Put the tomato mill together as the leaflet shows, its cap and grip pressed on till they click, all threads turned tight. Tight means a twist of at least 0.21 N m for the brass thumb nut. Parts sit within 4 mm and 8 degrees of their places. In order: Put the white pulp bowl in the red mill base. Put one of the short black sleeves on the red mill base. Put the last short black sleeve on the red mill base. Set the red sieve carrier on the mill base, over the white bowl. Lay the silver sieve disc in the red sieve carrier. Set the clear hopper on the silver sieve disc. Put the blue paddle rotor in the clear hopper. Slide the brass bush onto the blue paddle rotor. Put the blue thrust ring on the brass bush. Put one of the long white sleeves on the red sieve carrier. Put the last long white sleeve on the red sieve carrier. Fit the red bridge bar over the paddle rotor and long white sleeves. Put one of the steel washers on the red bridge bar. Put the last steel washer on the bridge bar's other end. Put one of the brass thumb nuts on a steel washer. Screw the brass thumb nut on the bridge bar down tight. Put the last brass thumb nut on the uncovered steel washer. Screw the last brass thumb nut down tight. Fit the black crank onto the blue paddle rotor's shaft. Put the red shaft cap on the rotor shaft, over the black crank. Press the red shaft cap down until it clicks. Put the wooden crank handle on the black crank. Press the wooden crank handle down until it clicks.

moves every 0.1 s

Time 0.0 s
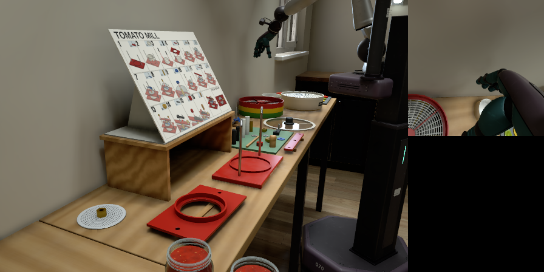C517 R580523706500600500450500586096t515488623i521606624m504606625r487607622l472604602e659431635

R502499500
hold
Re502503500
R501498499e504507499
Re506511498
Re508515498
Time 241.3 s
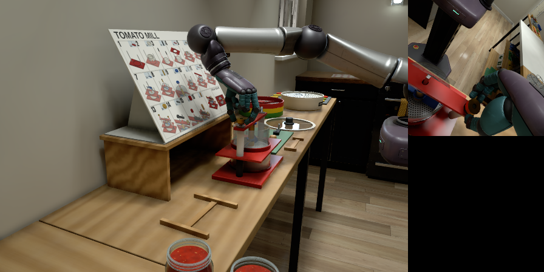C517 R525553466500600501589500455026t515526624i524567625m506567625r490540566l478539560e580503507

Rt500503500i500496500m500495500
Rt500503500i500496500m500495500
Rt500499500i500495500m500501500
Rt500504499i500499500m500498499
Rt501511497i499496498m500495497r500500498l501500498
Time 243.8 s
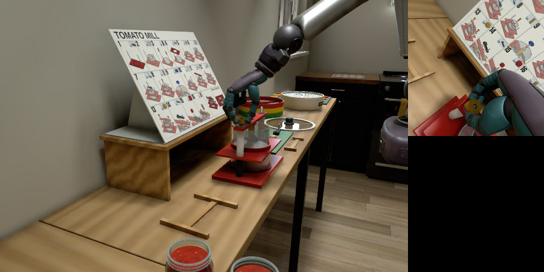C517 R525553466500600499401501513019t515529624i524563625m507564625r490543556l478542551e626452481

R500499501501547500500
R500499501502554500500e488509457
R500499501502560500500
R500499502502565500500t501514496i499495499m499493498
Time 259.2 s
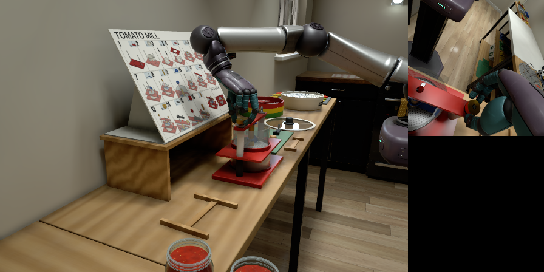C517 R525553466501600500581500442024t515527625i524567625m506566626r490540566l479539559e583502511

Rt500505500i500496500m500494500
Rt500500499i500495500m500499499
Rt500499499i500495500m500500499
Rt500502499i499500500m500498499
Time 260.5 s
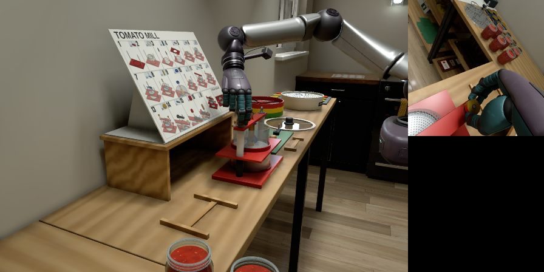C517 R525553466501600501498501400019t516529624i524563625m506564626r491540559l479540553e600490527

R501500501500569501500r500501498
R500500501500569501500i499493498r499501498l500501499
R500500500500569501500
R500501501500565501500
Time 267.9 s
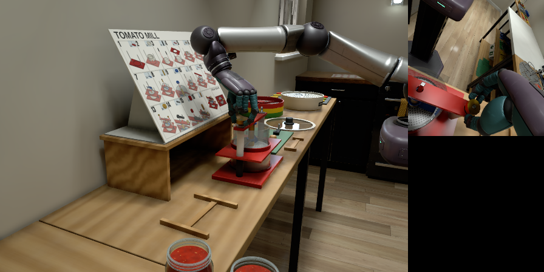C517 R525554466500600500581500442023t515526625i524564626m507565626r490540566l479539560e583501510

Rt500506500i500493500m500494500
Rt500502499i500497499m500498499
Rt500508498i499495498m499496498r500500499l500500499
Rt501515495i498493497m499493496r500500497l500500497
Rt501518494i498491496m499491496
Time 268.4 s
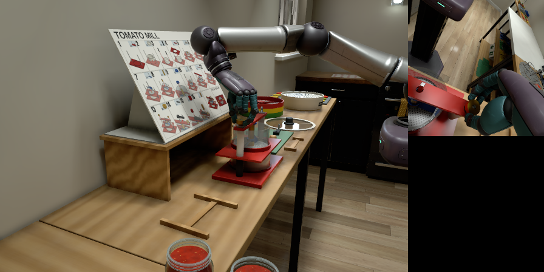C517 R525554466500600500581500442020t515528625i524562626m506564626r490540565l479539558e583501510

Rr500500497l501500497
R501499501500512501500t501517495i498489497m500490496r500500497l501501498
R501498500500533501500r500500497l501501498
R501498500500553501500r500500497l500500498e533481542
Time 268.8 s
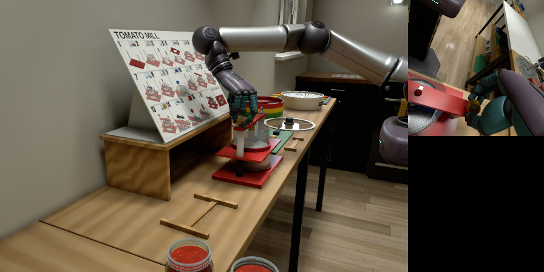C517 R525554466500600501573501432019t515529624i524562626m506563625r490540561l479540555e585500513

R501499501499565500500
R501499501499569500500r500501497l500500498
R500498501499570501500
R500499500499569501500
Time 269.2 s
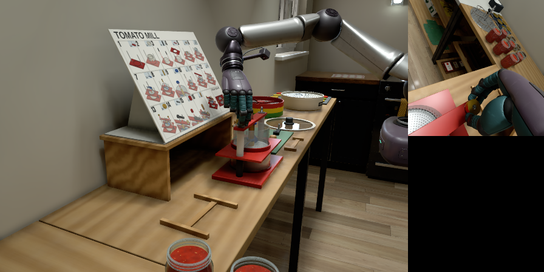C517 R525554466500600501505501400019t515529624i524562626m506563625r491541558l479540553e601488527

R500499501499569501500r499501498l500501498
R500499501499569501500
R501500501500569501500
R501500501500564501500t502518495i499491497m499492497r500502499l500501499
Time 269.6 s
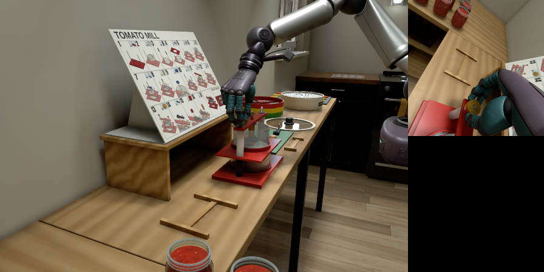C517 R525554466501600501431501428019t515528624i524561626m506563625r490541556l478541551e617467518

R501499502500554502500
R501499502500544502500
R501499502500539501500
R501499502500537500500e508487440
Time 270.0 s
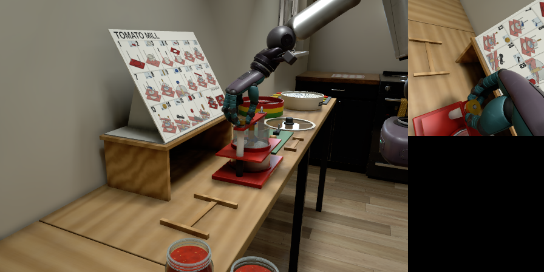C517 R525554466500600500402500478019t515528624i525561626m506563625r490543556l478542550e624454492

R501499501500536500500
R501499502500536501500
R501499502500538501500
R501499502500546501500
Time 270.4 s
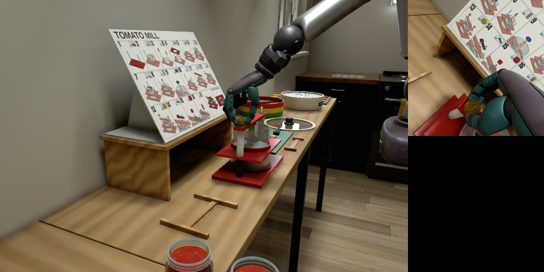C517 R525554466500600500402500520019t515528624i525561626m506563625r490543556l478542550e626452475

R501499502501554500500
R501499502501561500500
R501499502501566501500
R501499502501568501500
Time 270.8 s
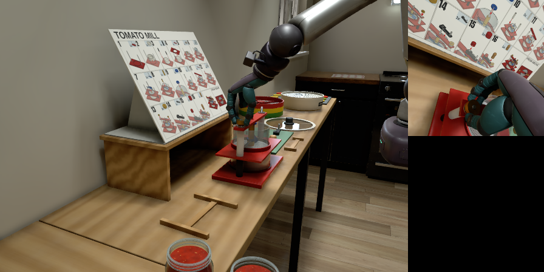C517 R525554466500600500436500577019t515528624i525561625m506563625r490543556l478542550e620457460

R501499502501569500500
R502499501500569500500
R502499501499569500500
R502499501499569500500e451543494
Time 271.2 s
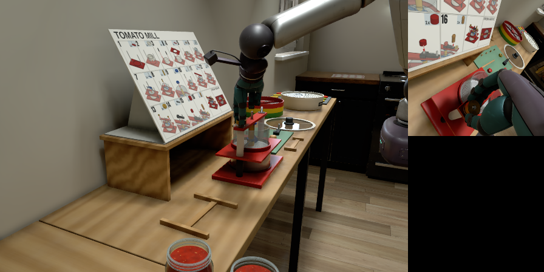C517 R525554466499600501512500599019t515528625i525560625m506563625r490543556l478542550e607468450

R502500501499567500500
R501500501499550499500
R501499500499528499500
hold
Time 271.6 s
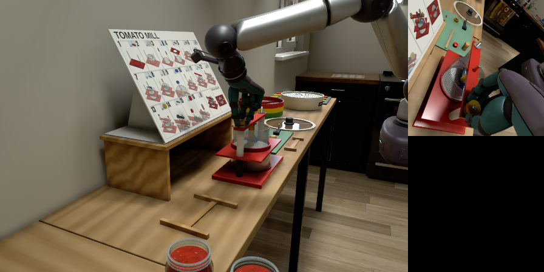C517 R525554466500600501568499573019t514528624i525560625m506563625r490543556l478542550e594480450

hold
Rt504519494i497491497
hold
hold
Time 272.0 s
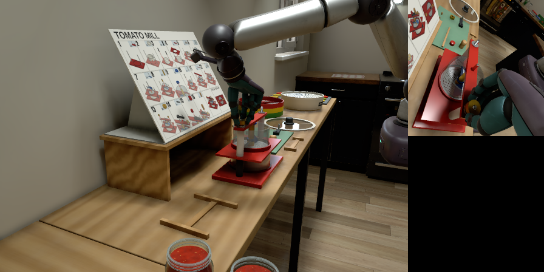C517 R525554466500600500570500572019t515528624i523561626m506563625r490543556l478542550e593480451

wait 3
Rt502511497i499494498m500495498
Rt500502500i500499500m500499500
Rt500498500i500502500m500502500
Rt500496500i500504500m500504500
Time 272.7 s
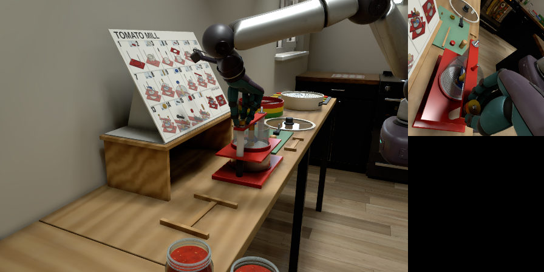C517 R525554466500600500570500572023t515526625i524563626m505565626r490543556l478542550e593480451

Rt500493500i500510500m500508500r500499501l500499501
Ri500509500m500507500r500499502l501497503
Rt500498500i500505500m501504500r500498506l500499504
Rr500499504l500499503
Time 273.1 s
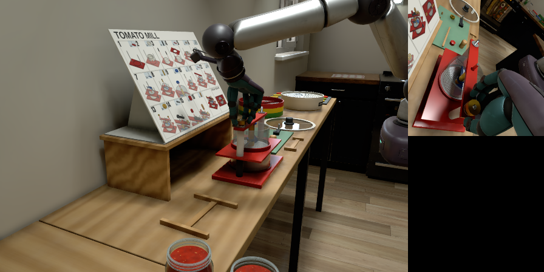C517 R525554466500600500570500572036t515521625i523572626m506572626r490541560l478540554e593480451

R502499500500492500500r500497504l501499506
R502499500500471501500r500498503l501499504
R501499500500450501500r500499503l501500504
R502499500500437500500
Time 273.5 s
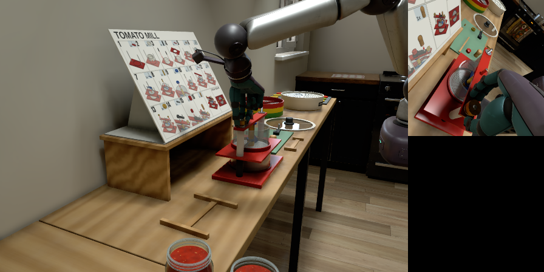C517 R525554466499600500540501592035t515522624i523572626m507572626r490539564l479539559e599475450

R502499501501433500500r500500502
R501499501501431500500r500500502
R501499500501431500500r500501501
R501499499500431500500r500501501
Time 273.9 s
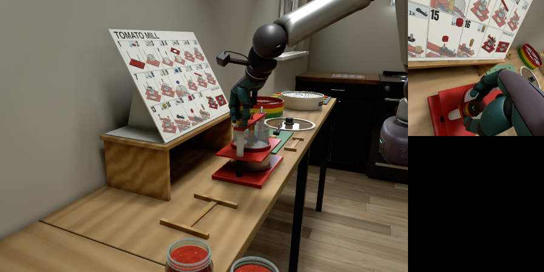C517 R525554467500600500461500592035t515522625i523572626m507572626r490540565l479539559e614462454

R502499499500432501500
R502499500500435501500
R502499499500439501500
R501499500500446501500
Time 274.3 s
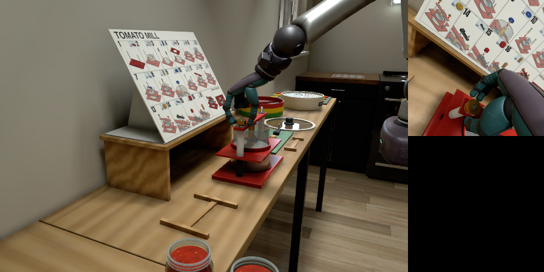C517 R525554466501600500409501541035t515522625i523572626m507572626r490540566l479539559e624454466

R501498500500454501500
R501498501500459501500
R501498501499461501500
R501498502499462501500e494506555
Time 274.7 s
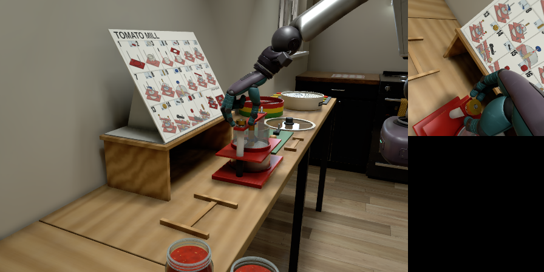C517 R525555466501600501400501492035t515522624i523572626m507572626r490540566l479539559e625453481

R500498502499461501500
R500498501499460500500
R501498500499452500500
R501497500499443500500e476544578
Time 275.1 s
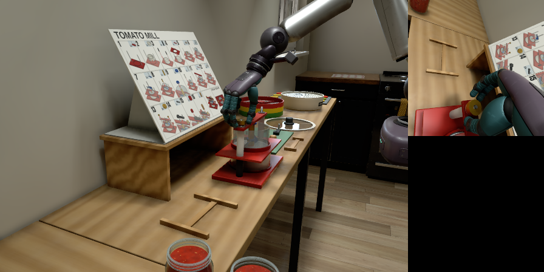C517 R525555466501600502417502444035t515522625i523572626m507572626r490540566l479539559e621458503

R501496501498436501500
R501496502498432500500
R501498502498431500500
R501499502499431500500
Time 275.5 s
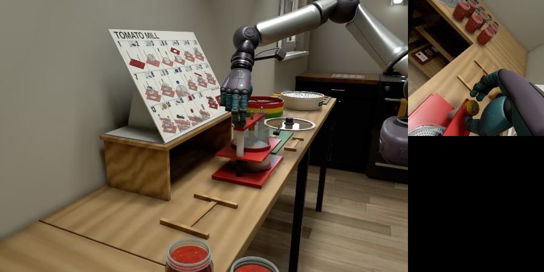C517 R525553466499600501481501402035t515522625i523572626m507572626r490540566l479539559e609477523

R502501501500431499500
R502501501500431499500
R502501501501431499500
R502501501501434499500
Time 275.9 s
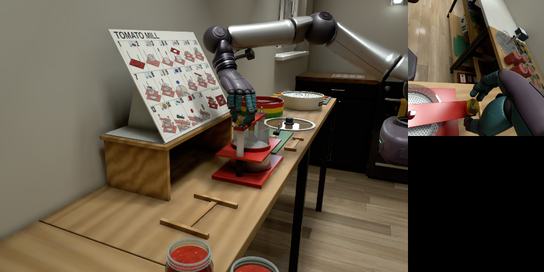C517 R525554466498600500558501419035t515522624i523572626m507572626r490540566l479539559e591493518

R502500500501452498500
R503500500501474498500
hold
hold
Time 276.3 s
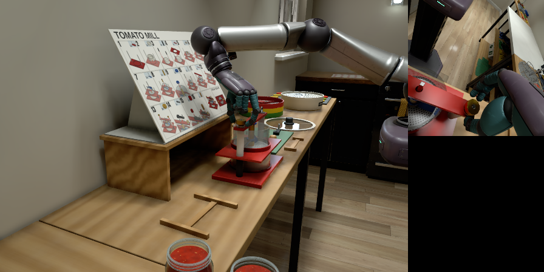C517 R525554466500600500581500441035t515522624i523572626m507572626r490540566l479539559e584499509

hold
hold
hold
Rt500505500i500493500m500494500
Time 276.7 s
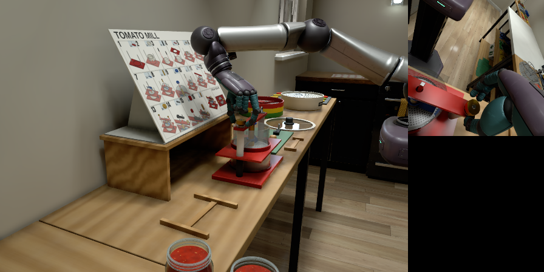C517 R525554466500600500581500442035t515522625i523572626m507572626r490540566l479539559e583499509

hold
Rt500505500i500493500m500494500
Rt500505500i500493500m500494500
Rt501500500i500493500m500494500
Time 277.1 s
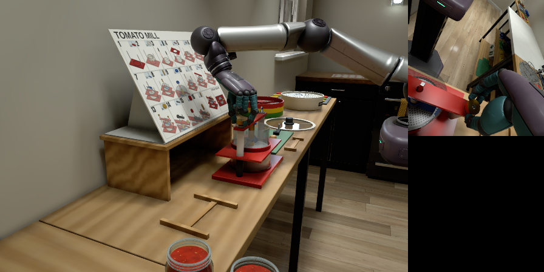C517 R525554466500600500581500441022t515526625i524563626m507564626r490540566l479539559e583499509

Ri500498499m500494499
Rt501513497i499492497m499494497r500500499l500500499
Rt502527491i498487495m499490494r500500497l500500497
R501499501500502500500t503536485i497482493m499485492
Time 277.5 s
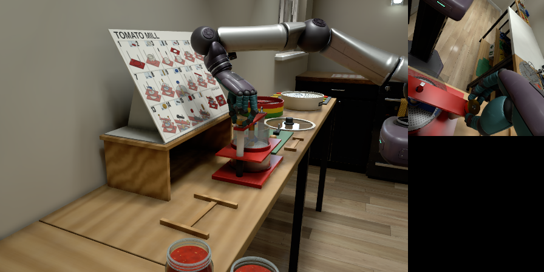C517 R525554466500600500581500441019t515528624i524562626m506562625r490540564l479539558e583499509

R501499500500517501500r500500497l501500497
R501499500500537501500i497481493m499484493r500500497l501501498
R501498500500553501500t503533486l501501498
R501498500499559500500i496482493m499484492r500500497l500500498
